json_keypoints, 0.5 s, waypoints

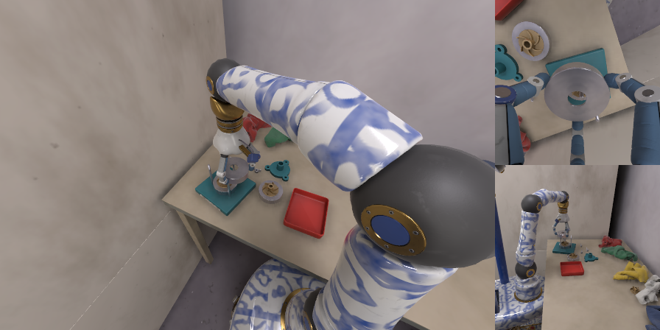R 362 254 159, 1 0 -100, -24 97 0, 79, tips 0 -49 146, 41 24 146, -40 23 146. Base. Camera 19 163 553, 67 10 -73, 15 -99 0
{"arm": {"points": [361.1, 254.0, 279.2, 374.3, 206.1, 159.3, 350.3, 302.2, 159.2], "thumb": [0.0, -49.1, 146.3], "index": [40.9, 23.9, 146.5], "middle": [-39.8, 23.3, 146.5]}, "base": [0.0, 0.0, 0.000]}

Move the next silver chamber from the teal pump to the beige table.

{"arm": {"points": [311.4, 184.6, 258.1, 322.0, 144.5, 137.9, 301.5, 226.1, 138.3], "thumb": [0.0, -32.6, 143.5], "index": [18.3, 10.8, 140.6], "middle": [-17.7, 10.9, 140.8]}, "base": [0.0, 0.2, 0.001]}
